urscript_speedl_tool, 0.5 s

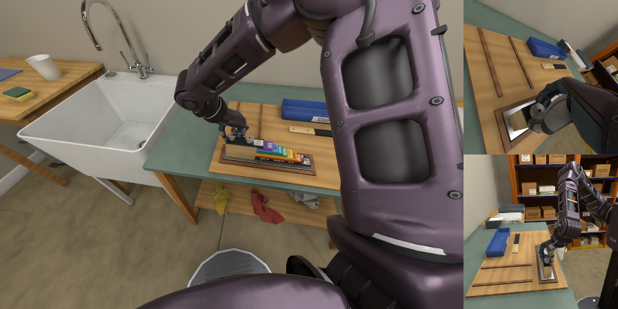R 2 345 348, -1 100 0, 92 1 40, 32, tips 12 17 105, 20 61 105, 6 61 105, -9 34 56, -18 33 50. Base. Camera 1304, 0 79 62, 100 0 0

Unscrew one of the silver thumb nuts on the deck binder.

speedl(in_tool([-0.001, 0.000, 0.001, -0.01, 0.00, -0.21]), a=5)
rq_move(188)
set_thumb([0.000, 0.007, -0.002])
set_index([0.000, -0.016, 0.000])
set_middle([0.000, -0.016, 0.000])
set_ring([0.000, 0.000, 0.000])
set_little([0.000, 0.000, 0.000])
set_base([0.000, 0.000, 0.000])
